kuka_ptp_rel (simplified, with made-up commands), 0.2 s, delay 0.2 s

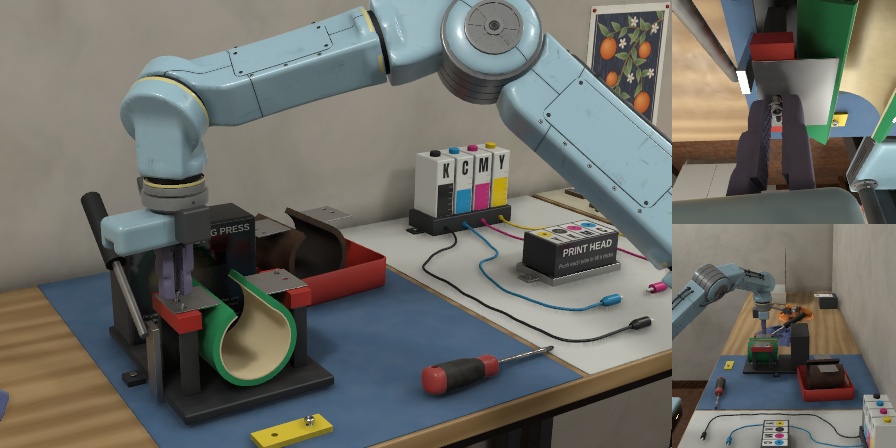R joints -26 47 42 70 -57 88 -149, 472 453 131, 0 0 -100, 19 -98 0, 10. Torso joints 416. Camera -409 760 497, 83 -47 -31, -49 -87 0

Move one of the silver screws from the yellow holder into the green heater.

PTP_REL {A1 -0.18, A2 -0.05, A3 -0.40, A4 -0.06, A5 0.58, A6 -0.16, A7 2.79}
GRIP(0.4)
